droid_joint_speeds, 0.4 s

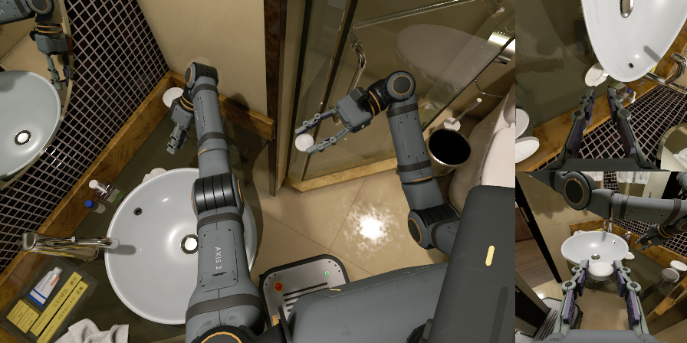R joints 18 6 96 86 -106 111, 455 -30 314, -20 95 -26, 98 20 0, 42. L joints 57 -4 31 -37 -106 -136, 597 309 186, -28 56 -78, -61 52 59, 23. Torso joints 781. Camera 164 139 966, 35 -5 -94, -25 -97 -5

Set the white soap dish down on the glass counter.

[0.00, 0.00, 0.00, 0.00, 0.00, 0.00, 0.69, -0.08, 0.04, 0.02, -0.35, 0.08, -0.68, 0.79, 0.000]
